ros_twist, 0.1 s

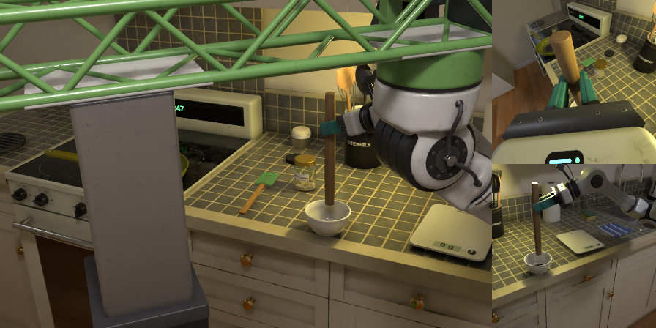R 415 489 278, -32 86 -41, 94 35 0, 24. Camera -144 -704 783, 26 87 -41, 95 -30 -4

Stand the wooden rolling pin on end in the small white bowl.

twist: {linear: {x: 0.002, y: 0.001, z: -0.016}, angular: {x: 0.00, y: 0.00, z: 0.00}}
gripper: {position: 0.000}
